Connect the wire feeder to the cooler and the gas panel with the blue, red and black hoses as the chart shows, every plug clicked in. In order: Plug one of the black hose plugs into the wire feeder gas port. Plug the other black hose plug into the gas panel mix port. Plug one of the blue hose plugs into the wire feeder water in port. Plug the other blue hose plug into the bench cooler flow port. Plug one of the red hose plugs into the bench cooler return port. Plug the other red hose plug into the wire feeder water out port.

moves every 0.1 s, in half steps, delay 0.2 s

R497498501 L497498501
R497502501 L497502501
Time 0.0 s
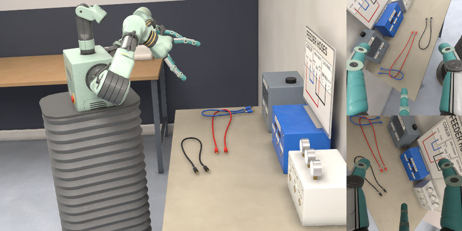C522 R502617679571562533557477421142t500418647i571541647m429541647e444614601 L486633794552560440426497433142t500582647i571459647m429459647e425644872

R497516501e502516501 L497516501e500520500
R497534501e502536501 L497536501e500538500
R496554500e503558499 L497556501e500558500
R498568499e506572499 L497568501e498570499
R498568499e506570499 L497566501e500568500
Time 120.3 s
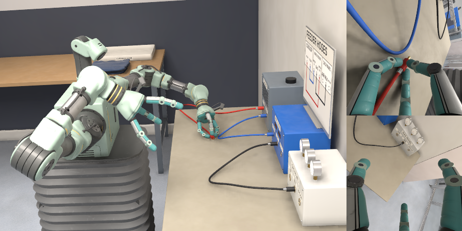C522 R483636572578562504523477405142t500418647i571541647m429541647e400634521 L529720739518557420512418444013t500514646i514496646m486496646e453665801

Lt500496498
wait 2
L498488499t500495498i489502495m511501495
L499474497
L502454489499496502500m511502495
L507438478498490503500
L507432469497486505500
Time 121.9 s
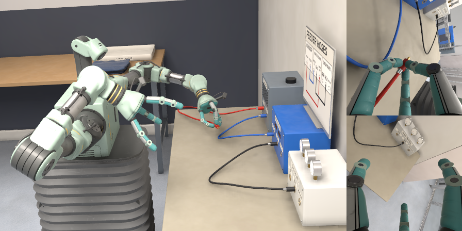C522 R483636572578562504523477405142t500418647i571541647m429541647e400634521 L534703727529554421527416452010t500511644i513496645m487496645e453660801

L533492410475460506500e544496478
L528494421478466505500e544490478
L523494437481472504500e543480480
L516492449485478502500
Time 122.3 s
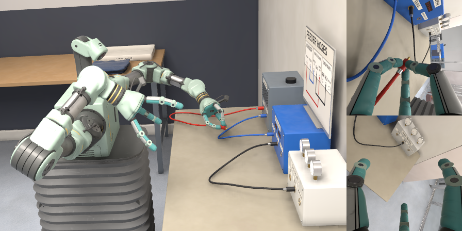C522 R483636572578562504523477405142t500418647i571541647m429541647e400634521 L539700716541548422537413466010t500511644i513496645m487496645e458659799

L513494454486482503500
L511494453486482503500
L514494452488482504500
L516492456488478504500
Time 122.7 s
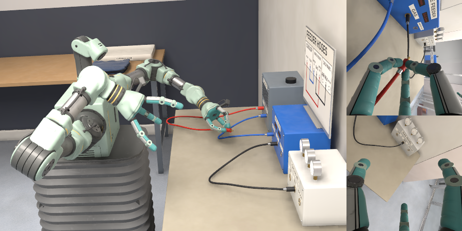C522 R483636572578562504523477405142t500418647i571541647m429541647e400634521 L543700706551541425543412481010t500511644i513496645m487496645e464655796

L519492458490476505500
L524494451489470507500e569432420
L529494435487466509500i487502494e574460416
L533494421485460512500e579476408
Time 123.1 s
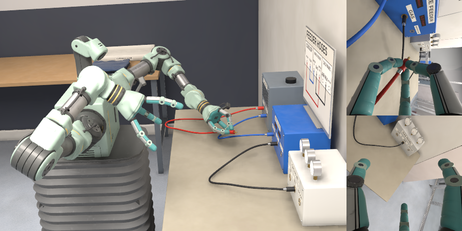C522 R483637572578562504523477405142t500418647i571541647m429541647e400634521 L546699697558537427546412493010t500511644i513496645m487496645e475639786

L535496414486458515500e579490403
R497498501 L536496409487456518500e577498400
L535494406487456520500e572506396
L535494406488456523500e568512396
